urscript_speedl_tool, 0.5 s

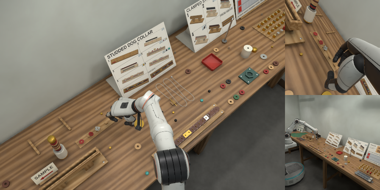R -112 1277 635, -4 100 2, -95 -4 30, 19, tips 24 38 155, 24 95 156, 9 62 105, -14 57 93, -31 56 85. Base. Camera 1361, 0 85 53, 100 0 0

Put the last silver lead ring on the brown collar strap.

speedl(in_tool([0.043, 0.216, 0.049, 0.00, 0.02, -0.33]), a=5)
rq_move(220)
set_thumb([0.000, 0.000, 0.000])
set_index([0.000, 0.000, 0.000])
set_middle([0.000, 0.000, 0.000])
set_ring([0.000, 0.000, 0.000])
set_little([0.000, 0.000, 0.000])
set_base([0.000, 0.000, 0.000])
